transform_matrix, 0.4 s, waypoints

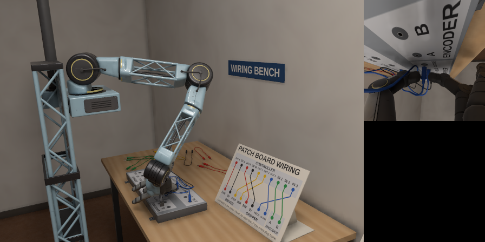R 317 -138 67, 27 68 -68, -94 33 -4, 15, tips 0 -20 158, 30 122 159, 0 18 160, -30 120 161. Base. Camera -149 -1488 765, 39 89 -24, 91 -41 -5
matrix: -0.195 -0.944 0.266 0.317 -0.655 0.328 0.681 -0.138 -0.730 -0.041 -0.682 0.067; gripper: 0.015; thumb: 0.000 -0.020 0.158; index: 0.030 0.122 0.159; middle: 0.000 0.018 0.160; ring: -0.030 0.120 0.161
base: 0.000 0.000 0.000

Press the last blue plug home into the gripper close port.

matrix: -0.203 -0.944 0.260 0.319 -0.652 0.328 0.684 -0.132 -0.731 -0.031 -0.682 0.066; gripper: 0.006; thumb: 0.000 -0.015 0.158; index: 0.030 0.125 0.157; middle: 0.000 0.014 0.160; ring: -0.030 0.125 0.157
base: 0.000 0.000 0.001
